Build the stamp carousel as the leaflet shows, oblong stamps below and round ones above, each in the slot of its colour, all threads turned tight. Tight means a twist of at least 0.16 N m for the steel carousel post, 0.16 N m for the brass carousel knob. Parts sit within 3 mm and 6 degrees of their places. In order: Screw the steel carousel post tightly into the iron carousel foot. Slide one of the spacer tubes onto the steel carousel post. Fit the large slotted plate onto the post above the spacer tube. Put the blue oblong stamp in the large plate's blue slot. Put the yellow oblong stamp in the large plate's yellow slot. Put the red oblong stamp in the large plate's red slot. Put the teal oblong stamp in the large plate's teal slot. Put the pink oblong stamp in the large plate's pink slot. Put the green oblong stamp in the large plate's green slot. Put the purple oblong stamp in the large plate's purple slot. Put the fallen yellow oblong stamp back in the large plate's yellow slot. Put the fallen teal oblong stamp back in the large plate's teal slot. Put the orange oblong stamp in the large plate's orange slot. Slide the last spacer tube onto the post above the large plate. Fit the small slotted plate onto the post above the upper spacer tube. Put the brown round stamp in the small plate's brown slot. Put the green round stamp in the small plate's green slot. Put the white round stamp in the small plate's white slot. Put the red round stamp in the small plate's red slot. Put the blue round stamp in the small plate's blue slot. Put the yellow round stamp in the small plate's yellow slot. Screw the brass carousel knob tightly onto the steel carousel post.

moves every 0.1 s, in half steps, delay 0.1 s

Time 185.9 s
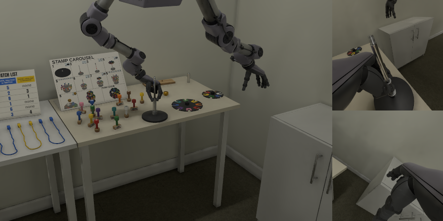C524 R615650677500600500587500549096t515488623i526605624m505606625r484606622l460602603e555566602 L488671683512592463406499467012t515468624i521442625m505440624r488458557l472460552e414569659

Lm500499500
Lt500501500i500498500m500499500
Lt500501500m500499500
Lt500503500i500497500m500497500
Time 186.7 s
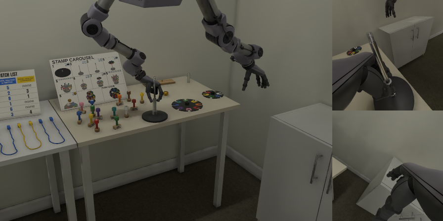C524 R615650677500600500587500549096t515488623i526605624m505606625r484606622l460602603e555566602 L488672683512592463406498467026t515475625i522434625m505433625r488459559l473461553e415569659

Lr500501504l500501504
Li500499500r500501504
hold
hold
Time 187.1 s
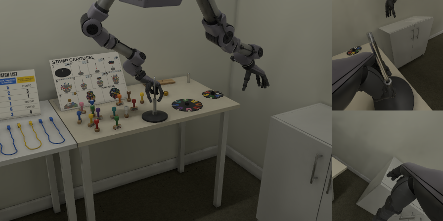C524 R615650677500600500587500549096t515488623i526605624m505606625r484606622l460602603e555566602 L488672683512592463406498467031t515476625i522431625m505431625r489460565l473462559e415569659

L498478504
L495458515
L489454543
L494466568501500502500i500499500m500499500
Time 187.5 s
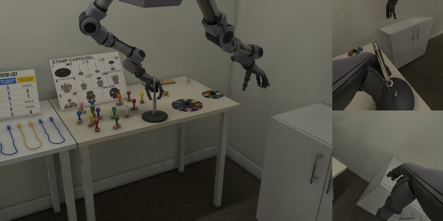C524 R615650677500600500587500549096t515488623i526605624m505606625r484606622l460602603e555566602 L487667684512592463406498467031t515477625i523430625m505431625r489460566l473462559e412566661

L526490574508500502500t500502500i500498500m500497500
L563512564515500505500
L582526554518500505500
L586528557520500506500
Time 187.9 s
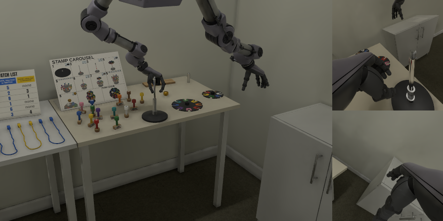C524 R615650678500600500587500549096t515488623i526605624m505606625r484606622l460602603e555566602 L490664697510594466406498467033t515477625i523429625m505429625r489460566l473462559e415567669

L584528558520500506500
L586528557520500506500
L585528555520500506500
L585530555520500506500
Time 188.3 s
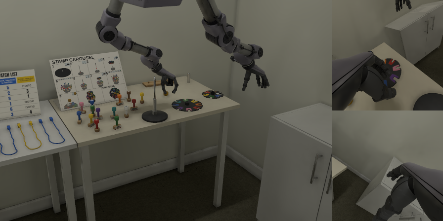C524 R615650677500600500587500549096t515488623i526605624m505606625r484606622l460602603e555566602 L508670709506598479406499467036t515478625i523428625m505428626r489460566l473462559e434579668

L582528554519500507500
L579526554519500507500
L566520543517500504500
L547516529513500501500
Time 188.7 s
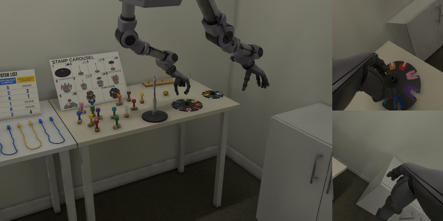C524 R615650677500600500587500549096t515488623i526605624m505606625r484606622l460602603e555566602 L528677723501600494406499467036t515478625i523428625m505428626r489460566l473462559e457584670

L525510517507500503500
hold
hold
hold
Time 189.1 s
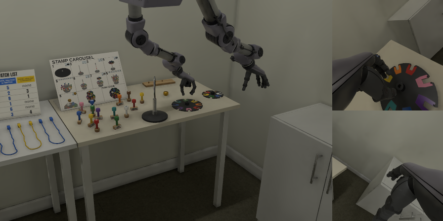C524 R615650677500600500587500549096t515488623i526605624m505606625r484606622l460602603e555566602 L534679728500600499406500467036t515478625i523428625m505428626r489460566l473462559e466585672

hold
hold
L501522494502500499500
L502542489
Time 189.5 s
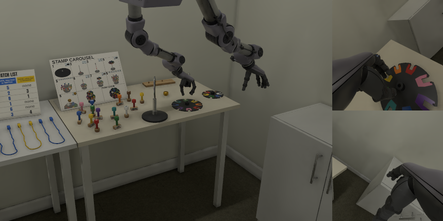C524 R615650677500600500587500549096t515488623i526605624m505606625r484606622l460602603e555566602 L534679727500600500406500467036t515478625i523428625m505428626r489460566l473462559e466585672

L504550488
L505548492
L502540496
L501530497
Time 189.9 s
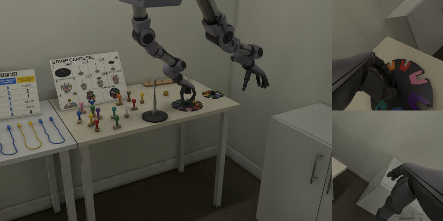C524 R615650677500600500587500549096t515488623i526605624m505606625r484606622l460602603e555566602 L535690725500600500406500467036t515478625i523428625m505428626r489460566l473462559e475584675

L497518499
hold
hold
Lt500496500i500502500m500502500
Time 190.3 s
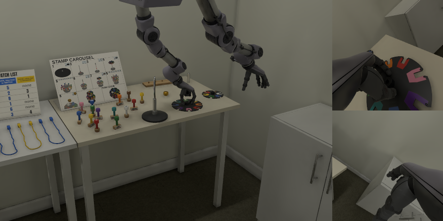C524 R615650677500600500587500549096t515488623i526605624m505606625r484606622l460602603e555566602 L534693725500600500406500467036t515478625i523428625m505428626r489460566l473462559e480582678

Lt500493500i500505500m500505500
Lm500505500
Lt500494500i500505500m500506500
Lt500495500i500505500m500506500
Lt500495500i500505500m500506500
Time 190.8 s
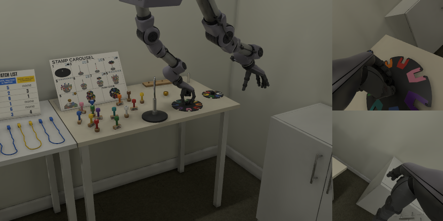C524 R615650677500600500587500549096t515488623i526605624m505606625r484606622l460602603e555566602 L534693725500600500406500467025t515472625i522432625m505432626r489460566l473462559e480582678

Lt500499500i499505500m500503500
Lt500500499i499505500m500500499
L500500500t500496499i500501500m500503499
Lt501491498i500502499m500504498r500500499
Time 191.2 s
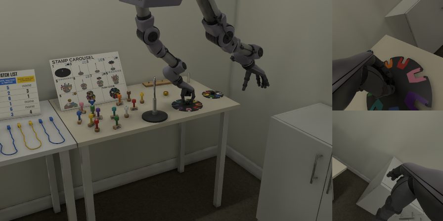C524 R615650677500600500587500549096t515488623i526605624m505606625r484606622l460602603e555566602 L535693725500600500406500467019t515471625i522438626m505436626r489460566l473462559e480582678

Lt501486497i500503498m500506498r500500497l500500498
Lt501488497
Lt501490497r500500497l500500497
Li500504499m500506498r500500497
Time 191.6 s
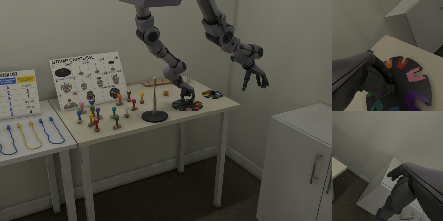C524 R615650677500600500587500549096t515488623i526605624m505606625r484606622l460602603e555566602 L534693725500600500406500467017t515469625i522438625m505436626r489460564l473462558e480582678

Ll500500498
Lt500490497r500500497l500500498
Lr500500497l500500498
L500496500l500499498
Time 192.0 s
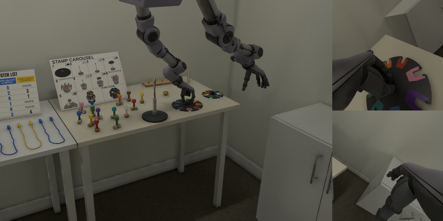C524 R615650677500600500587500549096t515488623i526605624m505606625r484606622l460602603e555566602 L535693725500600500406500467017t515469624i522438625m505436626r489460561l473462555e480582678

L500474500t500491498r500499498l500499498
L500448500500502500500l500499498
L497420499500508500500t500492498
L498396501500514500500t501491498r500498499l500499499
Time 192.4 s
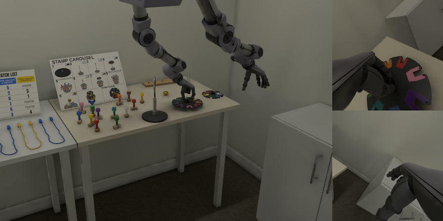C524 R615650677500600500587500549096t515488623i526605624m505606625r484606622l460602603e555566602 L535689725500600500406500467017t515469625i522438625m505436626r488459558l473461553e473584674

L497386499500518500500
L497386499499520498500
L497382499499522498500
L497382499500522500500t500492498i500499500
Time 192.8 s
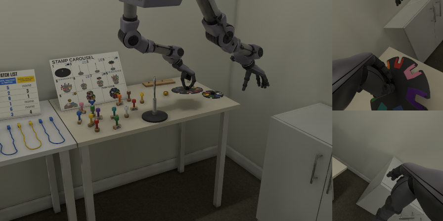C524 R615650677500600500587500549096t515488623i526605624m505606625r484606622l460602603e555566602 L534665725500600501402500479015t516468625i522441624m505436626r488457557l472460552e456584671

L497386499498522501500
L497390499497522499500
L498402501497518499500t499493498i500501500
L499430498497514499500
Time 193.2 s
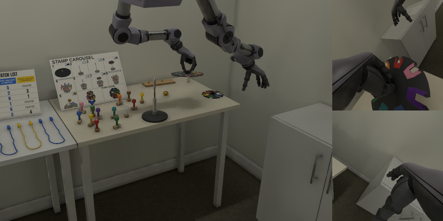C524 R615650677500600500587500549096t515488623i526605624m505606625r484606622l460602603e555566602 L533640725500600501400500494015t516468625i522440624m505436626r488457557l472460552e444580678

L502462499
hold
hold
hold
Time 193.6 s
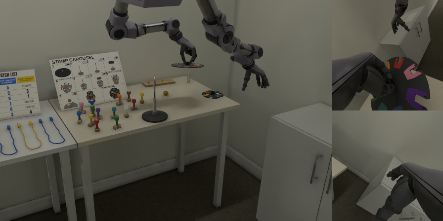C524 R615650677500600500587500549096t515488623i526605624m505606625r484606622l460602603e555566602 L533630725500600500400500500015t515468625i522440625m505436626r488457557l472460552e441577683

B499500500
B491500500
B477500500
B461500500
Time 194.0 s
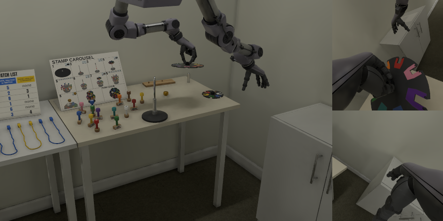C524 R615650677500600500587500549096t515488623i526605624m505606625r484606622l460602603e554566601 L532630724500600500400500500015t515468625i522440625m505436626r488457557l472460552e440577683

B449500500
B444500500
B447500500
B455500500
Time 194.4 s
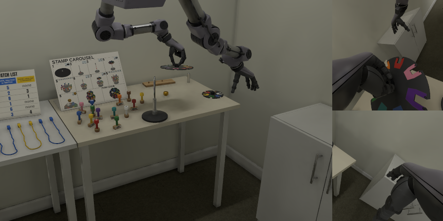C524 R600651668500600500587500549096t515488623i526605624m505606625r484606622l460602603e537566591 L517630716500600499400500500015t515468625i522440625m505436626r488457557l472460552e423577673

B468500500
B484500500
hold
hold
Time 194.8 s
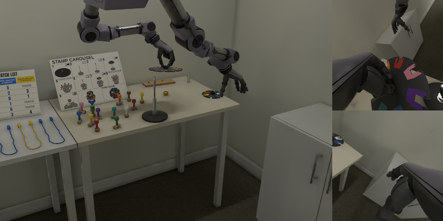C524 R584651660500600500587500549096t515488623i526605624m505606625r484606622l460602603e524566584 L502631707500600499400500500015t515468625i522440625m505436626r488457557l472460552e410577666

hold
hold
hold
hold
